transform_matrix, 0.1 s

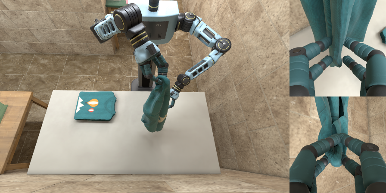R 630 -8 810, 61 50 -62, -64 77 0, 0, tips 19 -1 130, 19 7 133, -19 4 132, -19 -14 132. L 576 84 363, 63 -53 -57, -65 -76 0, 15, tips 19 14 131, 19 -17 131, -19 -17 131, -19 17 131. Base. Camera 884 -81 1226, -40 4 -91, 1 100 3
right matrix: -0.477 -0.636 0.607 0.630 -0.391 0.772 0.501 -0.008 -0.788 0.002 -0.616 0.810; gripper: 0.000; thumb: 0.019 -0.001 0.130; index: 0.019 0.007 0.133; middle: -0.019 0.004 0.132; ring: -0.019 -0.014 0.132
left matrix: 0.432 -0.649 0.627 0.576 -0.372 -0.761 -0.531 0.084 0.822 -0.004 -0.570 0.363; gripper: 0.015; thumb: 0.019 0.014 0.131; index: 0.019 -0.017 0.131; middle: -0.019 -0.017 0.131; ring: -0.019 0.017 0.131
base: 0.000 0.000 0.000

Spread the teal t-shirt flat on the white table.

right matrix: -0.476 -0.635 0.608 0.630 -0.389 0.773 0.502 -0.008 -0.789 0.002 -0.615 0.811; thumb: 0.019 0.036 0.096; index: 0.019 -0.043 0.072; middle: -0.019 -0.046 0.069; ring: -0.019 0.039 0.076
left matrix: 0.432 -0.649 0.627 0.576 -0.373 -0.761 -0.531 0.084 0.821 -0.004 -0.570 0.364; gripper: 0.006; thumb: 0.019 0.009 0.131; index: 0.019 -0.012 0.131; middle: -0.019 -0.012 0.131; ring: -0.019 0.012 0.131
